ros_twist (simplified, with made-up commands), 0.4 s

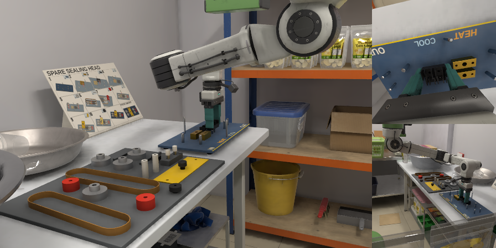R 714 -372 55, 0 0 -100, -1 100 0, 55. Base. Camera 206 779 348, 46 -86 -23, -88 -47 -4

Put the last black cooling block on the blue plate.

twist: {linear: {x: 0.000, y: 0.001, z: -0.024}, angular: {x: 0.00, y: 0.00, z: 0.00}}
gripper: {position: 0.045}
cmd_vel: {linear: {x: 0.000, y: 0.000}, angular: {z: 0.000}}
